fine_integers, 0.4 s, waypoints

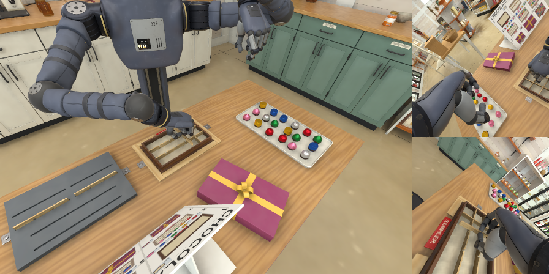R 491 33 16, 2 12 -99, -30 95 11, 0, tips 18 38 106, 20 53 107, 7 43 67, -10 41 60, -21 40 54. L 452 246 264, 0 0 -100, -100 0 0, 22, tips 16 -21 106, 17 -73 108, 6 -44 74, -10 -40 66, -22 -39 60. Base. Camera 966 -67 515, -64 26 -72, 33 94 4
49140,3333,1567,-4640,30644,1823,0,1776,3786,10561,1951,5258,10722,656,4339,6722,-970,4115,5952,-2129,3999,5424,45213,24597,26353,22215,-22191,-11,2235,1640,-2079,10589,1654,-7263,10757,620,-4365,7424,-981,-4016,6627,-2151,-3889,5979,0,0,0

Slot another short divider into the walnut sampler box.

48975,3188,941,-4635,30507,1853,0,1811,3910,10471,1976,5134,10633,653,4339,6712,-979,4135,5928,-2095,4001,5433,45220,24589,26390,22216,-22200,-8,2254,1634,-2059,10591,1661,-7293,10746,644,-4395,7440,-1045,-4048,6612,-2094,-3897,6042,-22,0,-2
